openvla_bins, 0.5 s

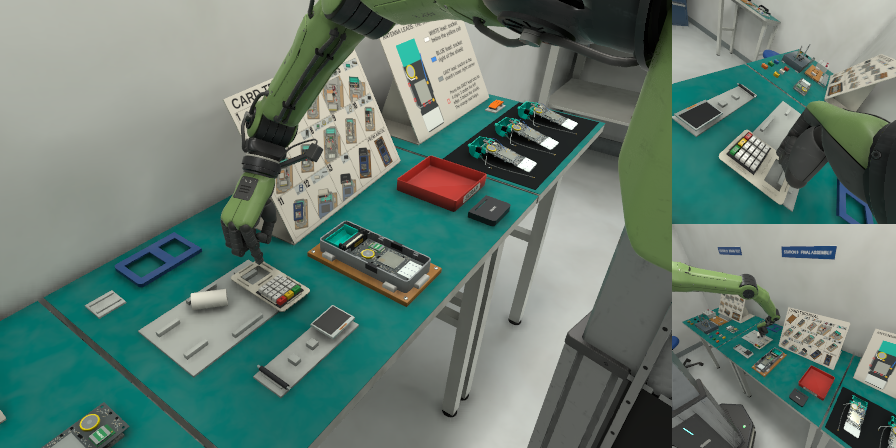R -131 55 892, 7 86 51, -50 47 -72, 0, tips 21 44 81, 17 48 125, 6 44 74, -10 40 66. Base. Camera 1443, 0 -82 -57

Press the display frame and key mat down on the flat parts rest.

128 152 142 139 143 155 0 128 128 128 128 128 128 128 128 128 128 128 128 128 128 128
